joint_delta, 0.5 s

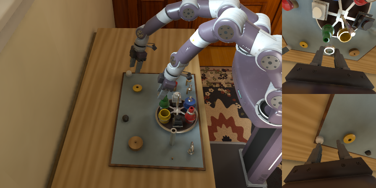R joints 13 62 21 51 21 37 -64, 622 -266 886, 23 18 -96, -57 82 1, 49. L joints -30 31 28 92 -34 16 63, 478 -12 960, 32 0 -95, -1 100 -1, 37. Torso joints 779. Base. Camera 506 795 1873, 5 -66 -75, -100 -5 -3

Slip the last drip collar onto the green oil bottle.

R509671390342465567586500 L469484521502479501540486 B500500500
